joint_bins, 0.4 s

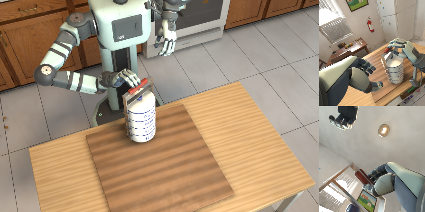R joints 87 47 67 123 -77 26 -136, 544 -99 311, 92 40 -1, 2 -1 100, 14, tips 12 25 104, 19 51 105, 3 51 104, -11 52 102. L joints 145 34 88 111 70 -17 8, 433 33 351, 1 -44 -90, -100 0 -1, 34, tips 13 -16 104, 18 -62 106, 4 -63 106, -10 -63 102. Torso joints 694. Base. Camera 1329 -343 1239, -56 24 -79, 38 92 1

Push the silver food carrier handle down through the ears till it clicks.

115 127 135 124 128 121 123 0 130 127 129 127 127 128 128 128 128 128 128 128 127 127 127 127 128 128 127 108 128 128 128 128 128 128 128 128 128 128 128 128 128 128 128 128
